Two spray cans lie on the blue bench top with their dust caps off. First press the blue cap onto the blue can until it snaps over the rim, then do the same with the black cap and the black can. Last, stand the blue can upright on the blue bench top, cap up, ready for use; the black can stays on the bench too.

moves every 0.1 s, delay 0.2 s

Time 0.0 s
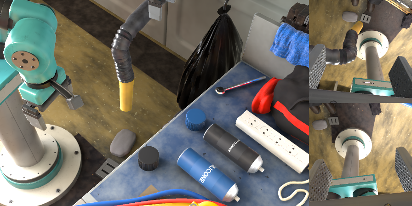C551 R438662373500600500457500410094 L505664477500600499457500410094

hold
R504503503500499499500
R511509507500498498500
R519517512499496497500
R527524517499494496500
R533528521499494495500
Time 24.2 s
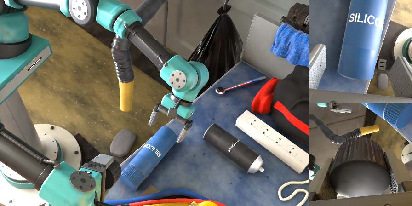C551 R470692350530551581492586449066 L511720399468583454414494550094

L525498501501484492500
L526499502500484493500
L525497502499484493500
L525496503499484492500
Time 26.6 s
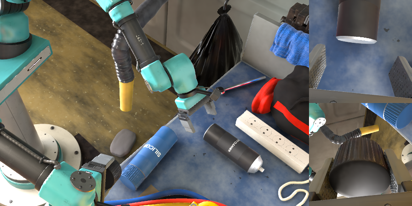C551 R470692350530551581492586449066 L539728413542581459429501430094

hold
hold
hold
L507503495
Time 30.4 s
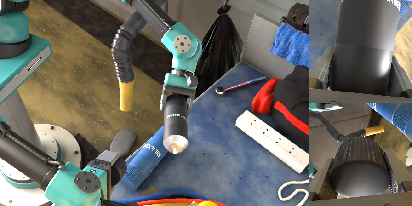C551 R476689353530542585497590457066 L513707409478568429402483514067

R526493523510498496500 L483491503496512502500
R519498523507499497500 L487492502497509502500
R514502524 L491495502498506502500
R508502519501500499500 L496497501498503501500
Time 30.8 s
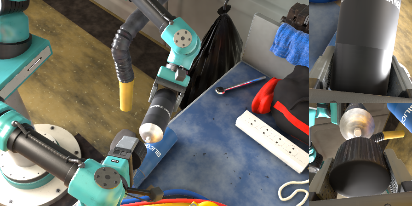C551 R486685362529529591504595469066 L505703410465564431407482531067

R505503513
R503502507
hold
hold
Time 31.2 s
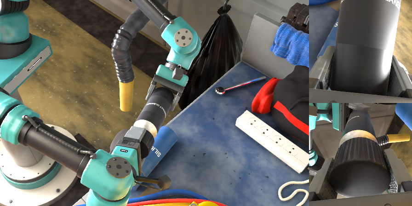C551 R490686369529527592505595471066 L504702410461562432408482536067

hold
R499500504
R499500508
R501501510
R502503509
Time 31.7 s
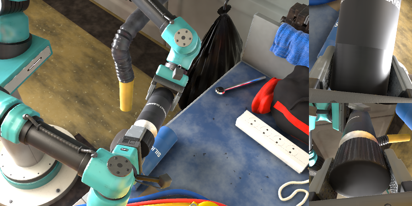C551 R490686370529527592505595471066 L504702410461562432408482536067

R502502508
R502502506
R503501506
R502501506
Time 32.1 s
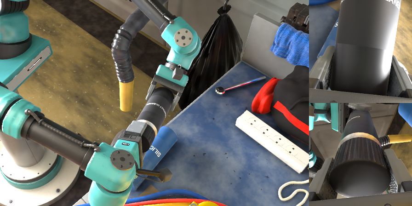C551 R490687375529527592505595471066 L504702410461562432408482536067

R502502508
R503503510
R505505514
R506506518
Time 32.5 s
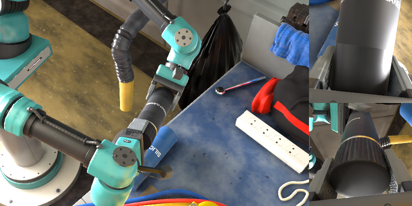C551 R491687376530527592505595471066 L504702411461562432408482536067

R507507522
R508507524
R507507523
hold
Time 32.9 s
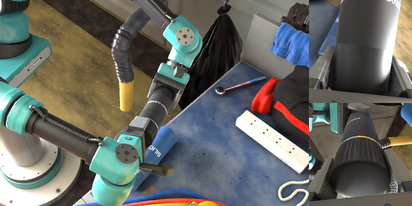C551 R492688379530526592505595471066 L505703413461563433408482536067

R506506519
hold
R506506518
R504504513
R502503507
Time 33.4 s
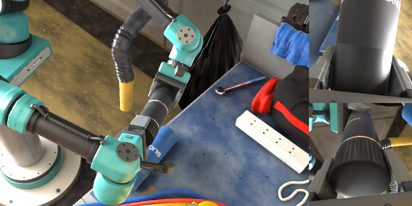C551 R493688380531526592505595471066 L505703414461563433408482536067

R499501501 L493497487
R498500496
R498499495
R499499495
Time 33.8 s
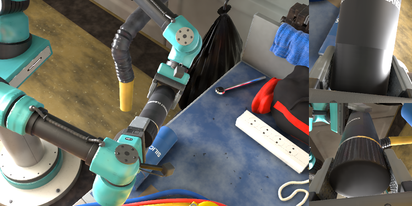C551 R491688378530526592505596471066 L504702412461563432408482536067

R499499497
hold
hold
R500500499500501500522
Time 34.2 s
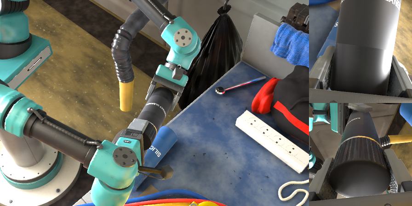C551 R491687376529527592505595471066 L503702410461562432408482535067

hold
hold
hold
R499499498500500500506
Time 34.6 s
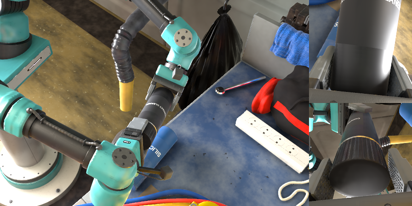C551 R491687376530526592505596471080 L503702410461562432408482536067

R497497491
R494494481
R490491469
R487490461499499500500 L501499500
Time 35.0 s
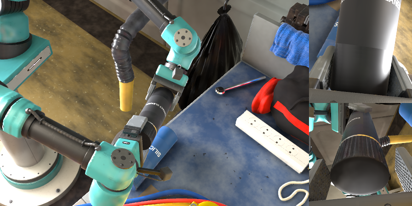C551 R490687374530527592505595471094 L503702410461562432408482535067

R487496464496497498500 L505501499500496500500
R488503472492495495500 L511503498501492500500
R491510486489493493500 L518505497502488499500
R494516497487492492500 L524508496503485498500
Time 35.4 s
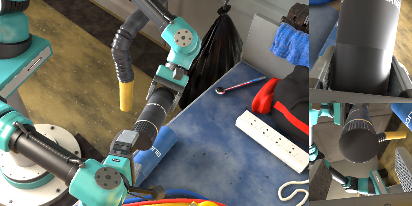C551 R485684359528529591507595468094 L504703410463563431407482533067

R496517502486491492500 L526509495504483498500
R497517502486491492500 L527509495504482498500
R497518502486491493500 L527509495504482498500
R496518502486492493500 L527509496504482497500
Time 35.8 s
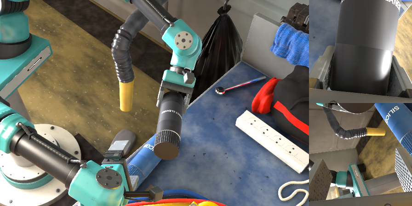C551 R482690356521545587524584451094 L515707408482568429402482508067

R496518501486492492500 L527508495504482497500
R497517501486491492500 L527508495504481497500
R497517501485491492500 L527509496504481497500
R497517501486492492500 L526508496504482498500
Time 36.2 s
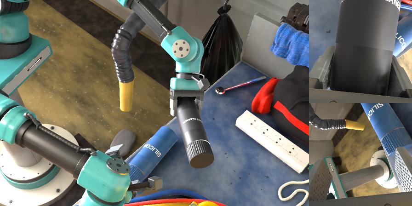C551 R481698356517560578541568439094 L527711406504574432403486479067

R496517500486492492500 L527508496504482498500
R497517500486492493500 L527509496504482497500
R497517501486492493500 L527508497504482496500
R497517501486492492500 L526510497504482497500
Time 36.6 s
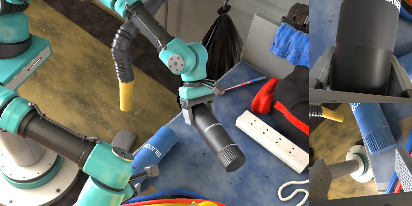C551 R479705356516572568554551433094 L538715405521578441411490455067

R497517500486491492500 L524520497504483497500
R498516500486491492500 L520530497503486497500
R498516500486492493500 L512534498502492498500
R498515500486492493500 L505532499
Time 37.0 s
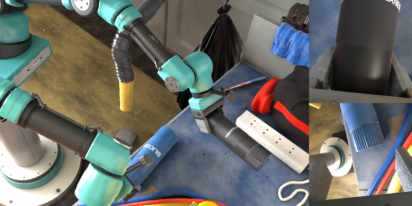C551 R478713357517583554568529433094 L549721404538581455427497432067

R498513500488493493500 L501524499
R498511500490495494500 L500516500499500499508
R498508500493496496500 L500511500
R499505501496497498500 L500508500
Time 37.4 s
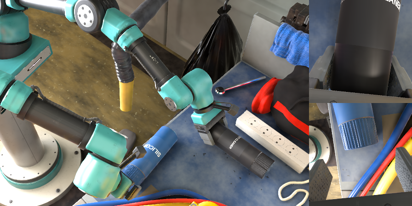C551 R477720357521590539578508438094 L552734404542581459432499427067

R500502500498499499500 L500504500500500499500
hold
R500501500
hold
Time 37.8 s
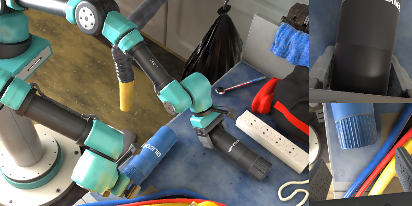C551 R477722357524591533581500441094 L552738404543581459432499427067

hold
hold
L500499500
hold
hold
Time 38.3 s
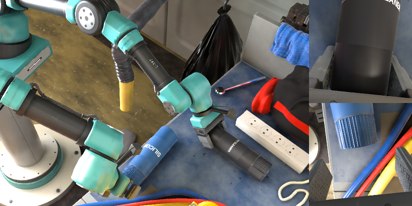C551 R477722357524591533581500441094 L552738404543581459432499427067

hold
L500499500
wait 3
L500500500500500500521
hold
hold
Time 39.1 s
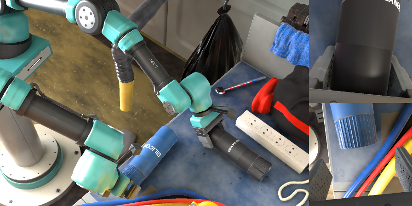C551 R477722357524591533581500441094 L552738404543581459432499427067

hold
L500498500500500500506
L501490500
L501479500
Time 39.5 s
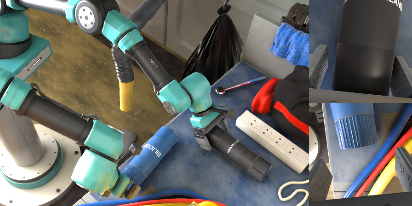C551 R477722357524591533581500441094 L552738404543581459432499427088

L501465505
L500458513
L500460528
L499469540
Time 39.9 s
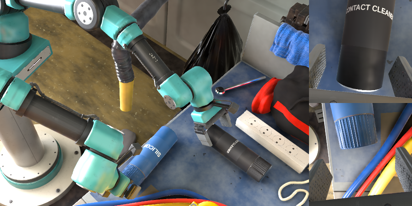C551 R477722357524591533581500441094 L552729404543581459432499427094

L500472547
L500474548
L500474548
L500475548
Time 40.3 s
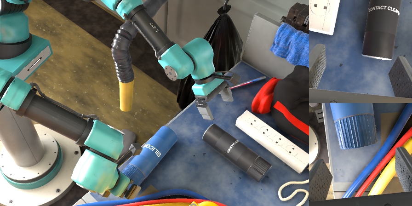C551 R477722357524591533581500441094 L552712423543581459432500427094

L500474547
L500474548
L499475547
L500476545
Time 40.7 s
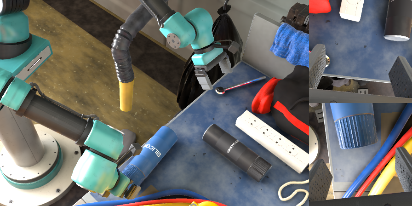C551 R477722357524591533581500441094 L552702442543580459432500427094

L500478540
L500483532
L500488523
L500492515
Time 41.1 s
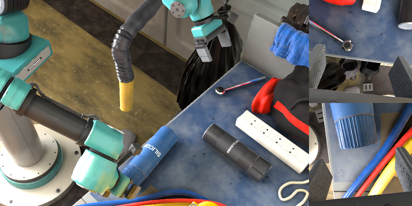C551 R477722357524591533581500441094 L551691463543581459432500427094

L500496507
hold
hold
R501500501
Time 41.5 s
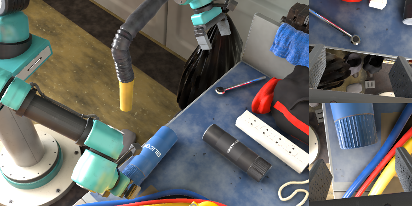C551 R477722357524591533581500441094 L551688468543581459432500427094

R505502508
R511505517
R518509527500499500500
R523512533500498500500
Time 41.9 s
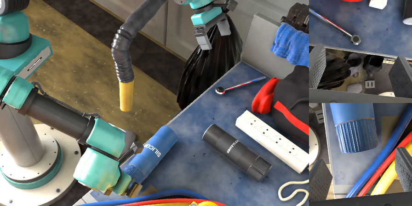C551 R479723361524591533581500441094 L551688468543581459432500427094

R523513532
R519513526
R514515520
R510516515500499500460
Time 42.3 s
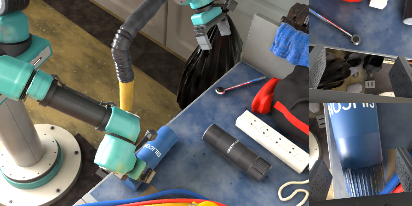C551 R488728372523591533582500443094 L551688468543581460432500427094

R507515511500499500460
R505512508500500500460
R502507504500500500460
R501502501500500500460
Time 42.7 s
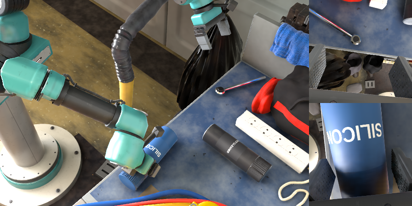C551 R492735379523591533582500443075 L551688468543581460432500427094

R500500499500500500460
R500500499500500500490
R500500500500500500490
R500500500500500500490
hold
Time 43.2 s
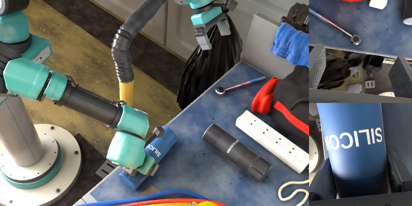C551 R492736379523592533582500443067 L551688468543581459432500427094

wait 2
R500490500499500500500
R500480500498500501500
R501474500493499504500
R502475499488499507500
R503475500486499508500
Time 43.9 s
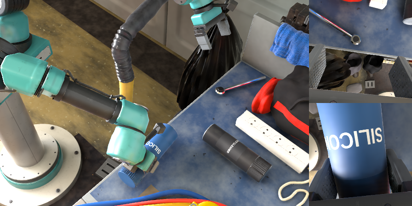C551 R492729379519594528583500444067 L551688468543581459432500427094

R502476499485498508500
R502477500484498508500
R503478500484498508500
R503480499484498509500
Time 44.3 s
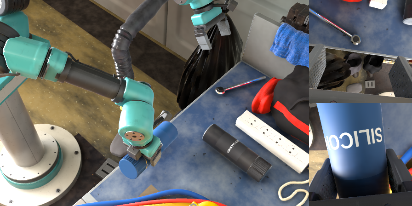C551 R493720379508599509584498446067 L551688468543581459432500427094

R503481499484498509500
R503482500485498509500
R503484500485498508500
R503486499484498508500
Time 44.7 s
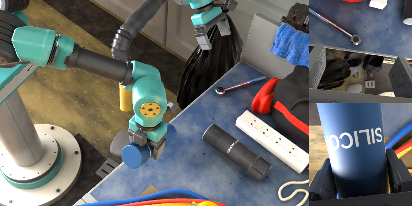C551 R494711378495599484586496449067 L551688468543581459432500427094

R502486500484498509500
R502488500484498509500
R503489500484498509500
R503491500484498509500
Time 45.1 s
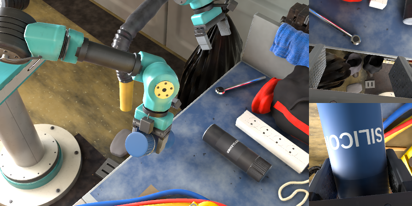C551 R495705378483590461588496452067 L551688468543581460432500427094

R503492500485498509500
R503494500485498508500
R503496500484498508500
R503497500484498509500
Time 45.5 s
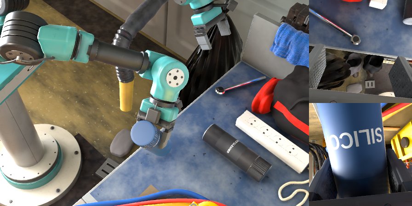C551 R496701378472573438590497456067 L551688468543581459432500427094

R503498500485498509500
R503499500486498508500
R503500501487499507500
R502504501490499506500
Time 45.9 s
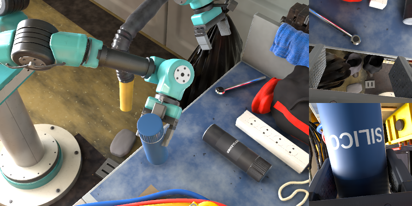C551 R497700378467555423591498459067 L551688468543581460432500427094

R501507500493499504500
R500510500496500502500
R500511500
R500507500
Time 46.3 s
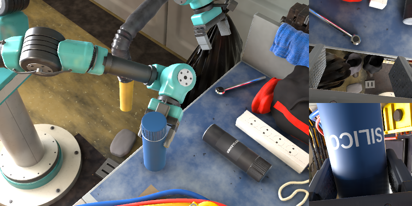C551 R498703378464541416592500460067 L551688468543581459432500427094

hold
hold
hold
R500501500
R500502500
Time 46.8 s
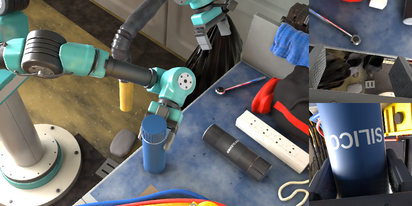C551 R498705378464541416592500460067 L551688468543581459432500427094

R500504500
R500504500
R500504500
R500504501
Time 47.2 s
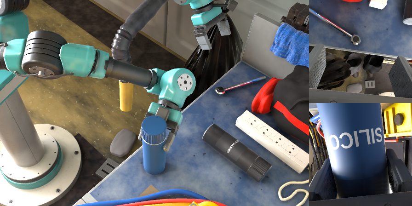C551 R498707378464541416592500460067 L551688468543581459432500427094

R500504501
R500499500
hold
hold
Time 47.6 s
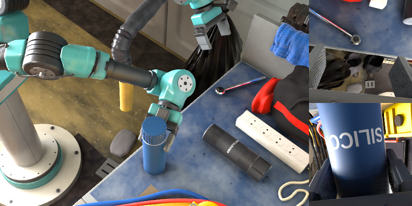C551 R498708378464541416592500460067 L551688468543581459432500427094

hold
hold
hold
R500500500500500500522
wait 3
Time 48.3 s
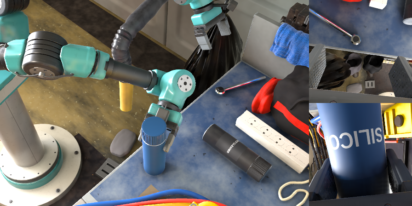C551 R498708378464541416592500460067 L551688468543581459432500427094

hold
hold
R501499503
R504493509
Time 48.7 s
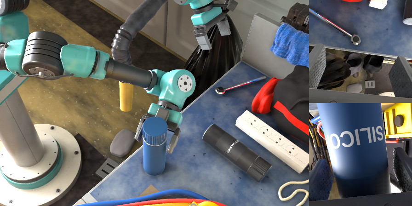C551 R498708378464541416592500460089 L551688468543581459432500427094

R507486518
R510479529
R507479537
R495488541
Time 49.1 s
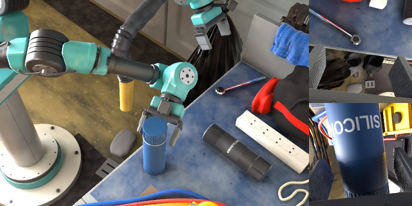C551 R500703384464541416592500460089 L551688468543581460432500427094

R482497541
R477501536
R479503530500500500500
R485504521
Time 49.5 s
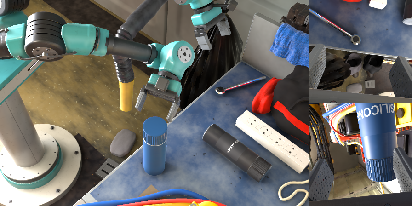C551 R495699403464541416592499460089 L551688468543581459432500427094

R490503513
R495502506
hold
hold
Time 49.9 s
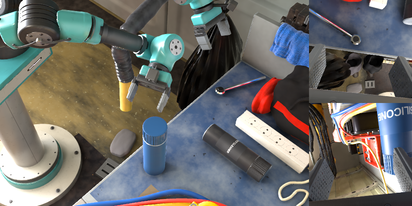C551 R491700410464541416592499461089 L551688468543581459432500427094

hold
hold
hold
hold
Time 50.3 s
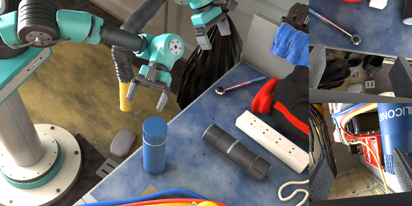C551 R491700410464541416592499460089 L551688468543581459432500427094

hold
hold
hold
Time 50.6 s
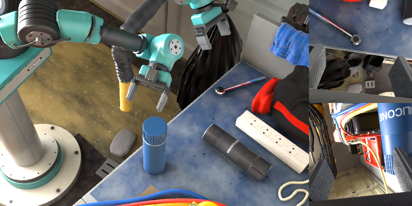C551 R491700410464541416592499460089 L551688468543581459432500427094

hold
hold
hold
hold
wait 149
done
